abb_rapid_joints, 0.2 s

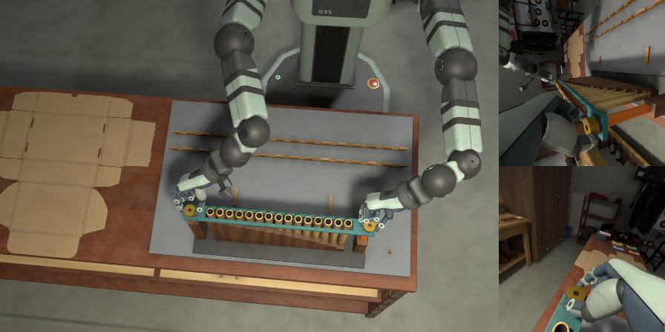R joints 115 10 50 43 80 7 45, 697 -324 258, 59 -5 -81, -9 -100 0, 11, tips 15 23 104, 13 56 105, 6 38 53, -8 37 47. L joints 110 10 12 30 -55 -48 -74, 698 98 259, 60 -17 -78, 27 96 0, 11, tips 13 -24 104, 13 -57 106, 5 -38 53, -8 -36 47. Torso joints 680. Base. Camera 1066 -74 1664, -33 -8 -94, -10 99 -5
T_ROB_R: MoveAbsJ [115.3,9.8,49.7,42.8,80.0,7.5,45.1], vmax, fine, tool0;
T_ROB_R: g_MoveTo 11.3;
T_ROB_R: Set_thumb [14.7,23.1,104.3];
T_ROB_R: Set_index [13.3,56.2,105.2];
T_ROB_R: Set_middle [5.6,37.9,52.6];
T_ROB_R: Set_ring [-8.4,36.5,47.0];
T_ROB_L: MoveAbsJ [110.5,9.8,12.2,30.4,-55.3,-47.6,-74.0], vmax, fine, tool0;
T_ROB_L: g_MoveTo 11.1;
T_ROB_L: Set_thumb [12.9,-23.7,104.1];
T_ROB_L: Set_index [13.4,-57.1,105.8];
T_ROB_L: Set_middle [5.2,-37.7,52.8];
T_ROB_L: Set_ring [-8.4,-36.2,46.9];
Set_torso [679.8];
Set_base [0.0,0.0,0.0];

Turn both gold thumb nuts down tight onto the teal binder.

T_ROB_R: MoveAbsJ [115.5,10.2,49.9,43.6,80.3,7.5,45.2], vmax, fine, tool0;
T_ROB_R: g_MoveTo 0.0;
T_ROB_R: Set_thumb [13.7,38.1,100.3];
T_ROB_R: Set_index [15.3,42.2,101.3];
T_ROB_R: Set_middle [5.6,37.1,53.2];
T_ROB_R: Set_ring [-8.4,36.6,47.0];
T_ROB_L: MoveAbsJ [110.7,9.8,11.8,30.7,-55.0,-47.3,-73.6], vmax, fine, tool0;
T_ROB_L: g_MoveTo 0.0;
T_ROB_L: Set_thumb [10.9,-31.7,102.1];
T_ROB_L: Set_index [14.4,-44.1,101.8];
T_ROB_L: Set_ring [-8.3,-36.3,46.9];
Set_base [0.0,0.1,0.0];
